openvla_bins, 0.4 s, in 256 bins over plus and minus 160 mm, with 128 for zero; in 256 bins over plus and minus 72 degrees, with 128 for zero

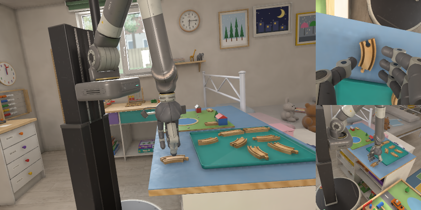R 53 157 733, 10 98 16, -10 -15 98, 49, tips 0 -37 176, 30 36 178, 0 35 178, -30 36 178. Base. Camera 1121, -10 -98 -17

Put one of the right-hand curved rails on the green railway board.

129 141 130 128 132 129 82 128 128 128 128 128 128 128 128 128 128 128 128 128 128 128
